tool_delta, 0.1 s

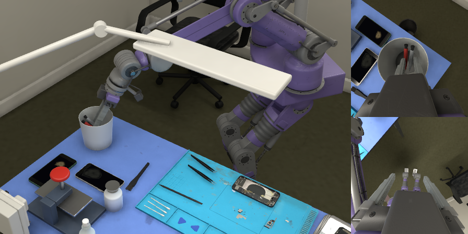R 29 576 1439, 0 100 0, -21 0 98, 80. L -223 903 1128, -44 89 -7, -15 0 99, 22. Camera 1730, 3 61 79, 100 -4 0

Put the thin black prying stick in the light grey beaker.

R500500500 L500500500500500500500
